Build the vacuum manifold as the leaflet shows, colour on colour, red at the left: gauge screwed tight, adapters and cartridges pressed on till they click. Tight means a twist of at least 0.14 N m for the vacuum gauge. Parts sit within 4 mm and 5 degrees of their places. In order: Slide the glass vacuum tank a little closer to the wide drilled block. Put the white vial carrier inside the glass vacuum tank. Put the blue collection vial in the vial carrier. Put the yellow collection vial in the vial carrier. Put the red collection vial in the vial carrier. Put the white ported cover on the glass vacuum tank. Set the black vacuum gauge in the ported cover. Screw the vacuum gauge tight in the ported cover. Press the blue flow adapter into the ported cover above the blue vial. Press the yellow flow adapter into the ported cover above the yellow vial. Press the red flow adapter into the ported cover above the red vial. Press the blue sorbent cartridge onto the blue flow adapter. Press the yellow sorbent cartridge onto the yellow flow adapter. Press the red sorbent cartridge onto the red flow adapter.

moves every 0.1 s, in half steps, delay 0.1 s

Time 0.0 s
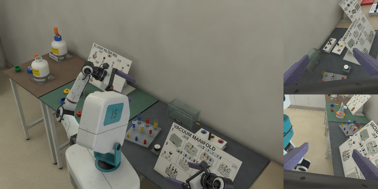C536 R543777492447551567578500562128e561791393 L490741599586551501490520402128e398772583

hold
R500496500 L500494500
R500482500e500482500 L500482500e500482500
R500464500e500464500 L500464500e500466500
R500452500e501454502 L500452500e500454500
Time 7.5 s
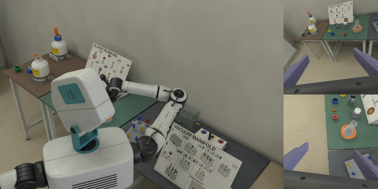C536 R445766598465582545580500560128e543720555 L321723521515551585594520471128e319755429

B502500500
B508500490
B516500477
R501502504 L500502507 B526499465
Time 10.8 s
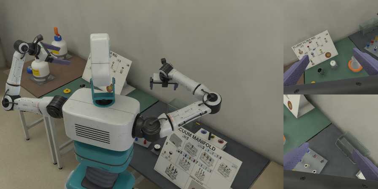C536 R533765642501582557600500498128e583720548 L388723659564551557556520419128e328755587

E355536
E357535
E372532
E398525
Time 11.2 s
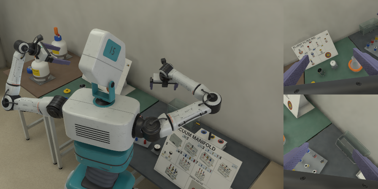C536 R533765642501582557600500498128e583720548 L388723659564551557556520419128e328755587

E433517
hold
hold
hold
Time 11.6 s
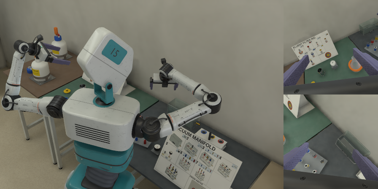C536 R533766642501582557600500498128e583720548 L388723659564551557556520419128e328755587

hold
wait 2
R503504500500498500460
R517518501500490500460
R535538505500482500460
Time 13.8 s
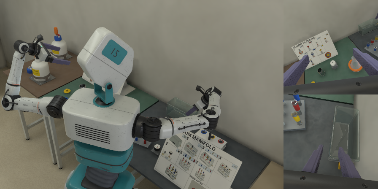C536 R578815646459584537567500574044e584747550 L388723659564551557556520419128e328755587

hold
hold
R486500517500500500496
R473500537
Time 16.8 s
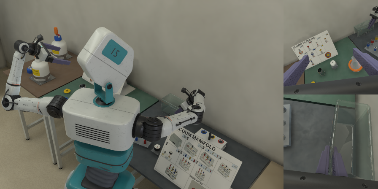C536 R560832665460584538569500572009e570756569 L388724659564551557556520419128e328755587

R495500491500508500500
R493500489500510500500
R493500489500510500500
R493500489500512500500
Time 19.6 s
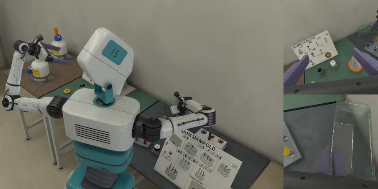C536 R553832656478584550592500540009e582747554 L388724659564551557556520419128e328755587

hold
hold
hold
hold
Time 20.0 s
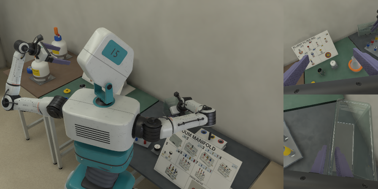C536 R553833655479584550592500539033e582747554 L388723659564551557556520419128e328755587

hold
R502500501
hold
hold
R505476491
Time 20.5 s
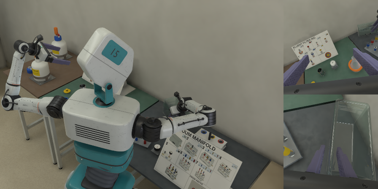C536 R553832656479584551593500538034e582746554 L388723659564551557556520419128e328755587

R509452479
R513436472
R512436469500500500510
R517444473500510500500
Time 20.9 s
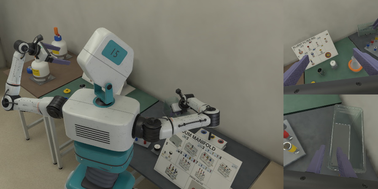C536 R555822651479584551593500538034e585743548 L388723659564551557556520419128e328755587

R522456476500520500500
R524474483499528502500
R524488486499534502500
R526494487500538500500
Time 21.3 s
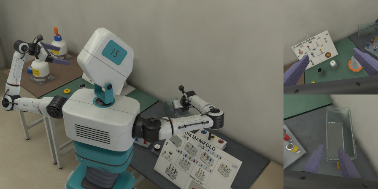C536 R560814646488584554598500522044e588738541 L388723659564551557556520419128e328755587

R527494489500538500500
R527496489500538500500e501490496
R526496487500538500500
R525496485500538500500
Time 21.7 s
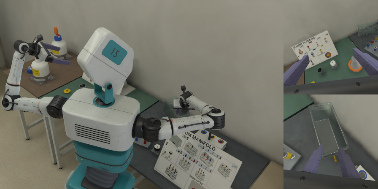C536 R566813644504583555600500493044e588737538 L388723659564551557556520419128e328755587

R527496486500540500500
R527496486500540500500
R525496485498538499500
R525494485498538499500
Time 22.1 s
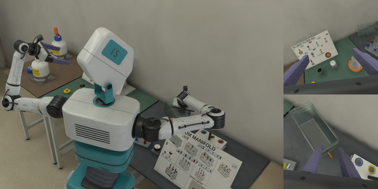C536 R571812640519583552593500464044e588737539 L388724659564551557556520419128e328755587

R525494485500538500500
R524496483500538500500
R524498483500538500500e494494521
R525498485500538500500
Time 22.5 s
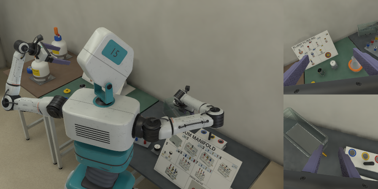C536 R577811637533583544580500439044e587737541 L388723659564551557556520419128e328755587

R527498483500538500500
R525500482499538502500
R522500482498538499500
R522502482498538499500
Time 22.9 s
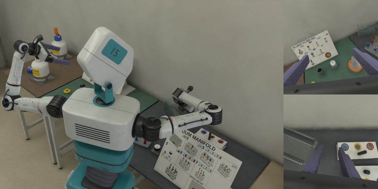C536 R582810633544584533559501419044e586736545 L388724659564551557556520419128e329755587

R522504482500538500500
R522506482500538500500
R522506482500538500500e490498525 Le498500499
R521506481500538500500
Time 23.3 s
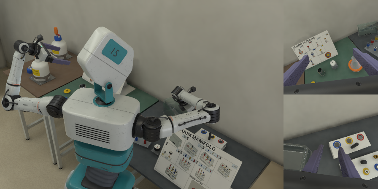C536 R587811629551584518533500406044e584737550 L388723659564551557556520419128e329755587

R521506481498538499500
R521508481498538499500
R519508482500538500500
R519508482500538500500
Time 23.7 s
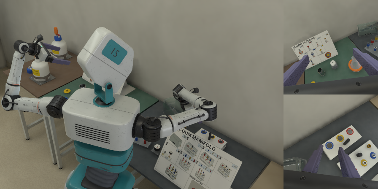C536 R592813625555584502505500400044e582738555 L388723659564551557556520419128e328755587

R521508481500538500500
R518508481500538500500
R518508481500538500500
R517508483500538500500
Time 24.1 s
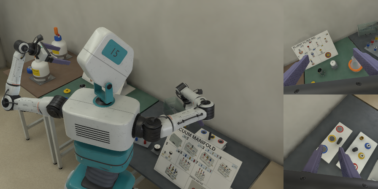C536 R596814621553584487476500403044e580740559 L388723659564551557556520419128e328755587

R518508481500536500500
R518508481500536500500
R517510483501536498500
R518514481500534497500
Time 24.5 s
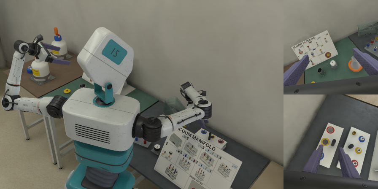C536 R600816617547584473450500414044e578742562 L388723659564551557556520419128e328755587

R519520480498530499500
R523534478500522500500
R527546476500512500500
R525544479500506500500
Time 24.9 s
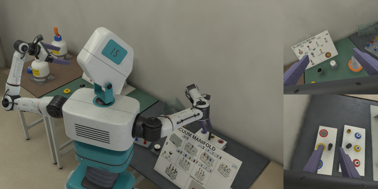C536 R604822612541584463433500425044e576746565 L388724659564551557556520419128e328755587

R518534484
R509518492
hold
hold
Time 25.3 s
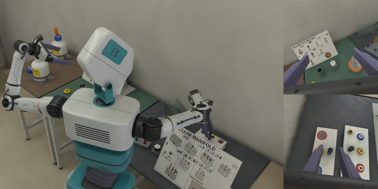C536 R608828609540584462432500427044e576749563 L388723659564551557556520419128e328755587

R500500503501498498500
R499500504503496500460
R499500502502498501460
R500500500500500500460
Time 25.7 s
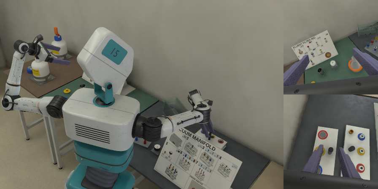C536 R607828610541584464433501425044e577749563 L388723659564551557556520419128e328755587

hold
R499500502500500500469
hold
R500496500
R499478502500496500500
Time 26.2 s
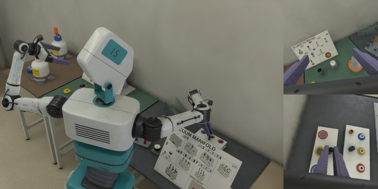C536 R607828610541584464433500426013e577749563 L388723659564551557556520419128e328755587

R498458506500490500500
R493452512500478500500
R490456515500468500500e515466481
R488462518498464499500
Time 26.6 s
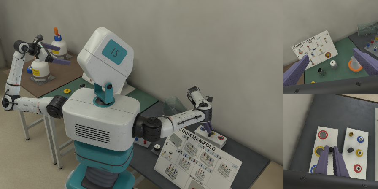C536 R607821611544584468440501420013e579745560 L388723659564551557556520419128e328755587

R486464520498464499500
R486464520500464500500
R486462520500462500500
R485462521500462500500
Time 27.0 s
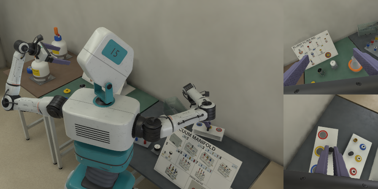C536 R604813615552583481464501407013e581739556 L388724659564551557556520419128e328755587

R485464521500462500500
R484464520500462500500
R484466520500462500500
R482468522500464500500
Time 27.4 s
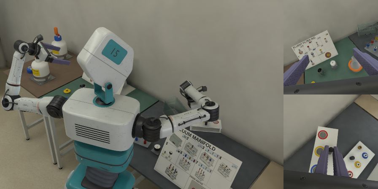C536 R600805620555583497493501400013e584736551 L388723659564551557556520419128e328755587

R481470523499464502500
R480474525500462500500
R477478525500462500500
R474480525500464500500
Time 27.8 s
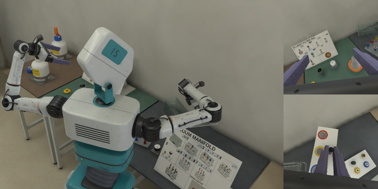C536 R596799625553584512522500402013e586733546 L388724659564551557556520419128e328755587

R472482529500462500500
R470486530500462500500
R470490530500462500500
R470494530500462500500e502492491
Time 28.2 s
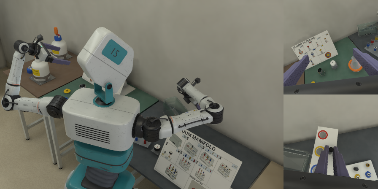C536 R590795631548584527549500413013e586732544 L388723659564551557556520419128e328755587

R468496530500462500500
R464496532500462500500
R464498532500462500500
R464500532502462501500
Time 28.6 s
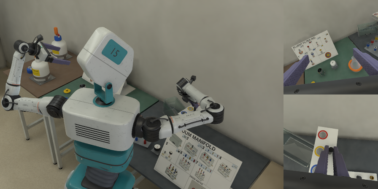C536 R583794638539584539571500430013e587731543 L388723659564551557556520419128e328755587

R464500532502462501500
R464500532500464500500
R464498532500464500500
R462498531500462500500
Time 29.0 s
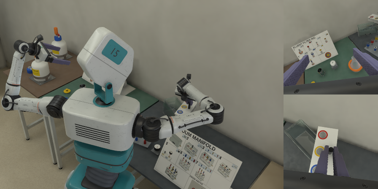C536 R575794645526584548588500453013e587732543 L388723659564551557556520419128e328755587

R463498529502462501500
R463500529502462501500
R463500529500462500500e496496512
R463498529501462498500
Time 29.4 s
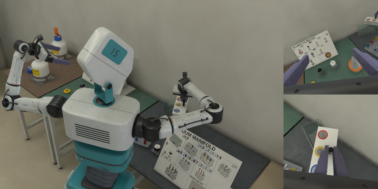C536 R567794652511584554598500480013e586733545 L388723659564551557556520419128e328755587

R462498528501462498500
R462500528500462500500
R462500528500462500500
R463498527502462501500
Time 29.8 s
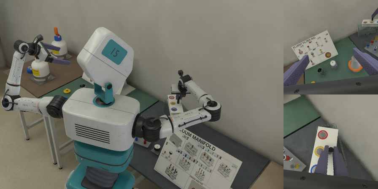C536 R559794658495584554600500509013e584733550 L388723659564551557556520419128e328755587

R464498525502464501500
R472498521501470498500
R480500515501478498500
R488498508500488500500
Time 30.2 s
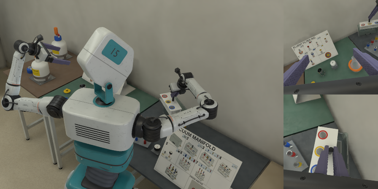C536 R552794663481584551594500535013e582735555 L388723659564551557556520419128e328755587

hold
hold
hold
R522502508
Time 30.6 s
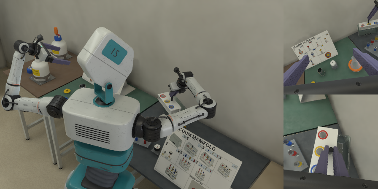C536 R550794664478584550592500540013e581736557 L388723659564551557556520419128e328755587

R543504517
R554506523
R555506524
R543514520501500498500
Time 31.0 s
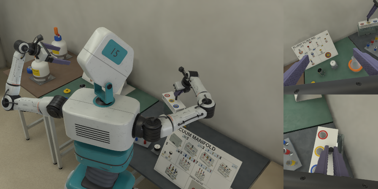C536 R559795668478584550592500540013e580737559 L388723659564551557556520419128e328755587

R525524510
R512526504
R503524503
R500530500
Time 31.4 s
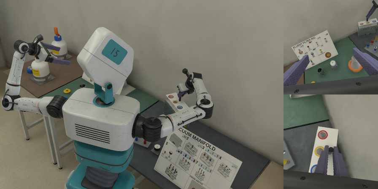C536 R564800670478584550592500540013e578740561 L388723659564551557556520419128e328755587

R500538500
R500544500
R498546499
R500546500
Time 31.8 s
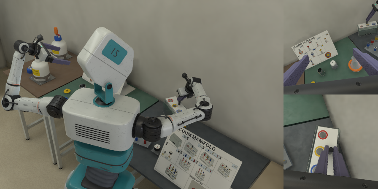C536 R564809670478584550592500540013e578743562 L388723659564551557556520419128e328755587

R500546500
R500546500
R500544500
R500538500
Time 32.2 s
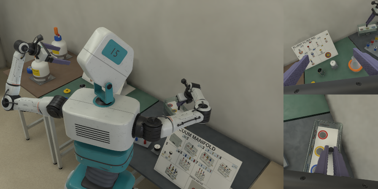C536 R564819670479584550592500540013e577748562 L388723659564551557556520419128e328755587

R500528500
R500520500
R500516500
hold
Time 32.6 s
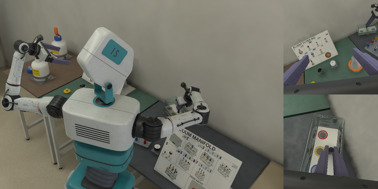C536 R564825671479584550592500540013e576751563 L388723659564551557556520419128e328755587

hold
R498502499
hold
R500502500500498500514
R500502500499498502507
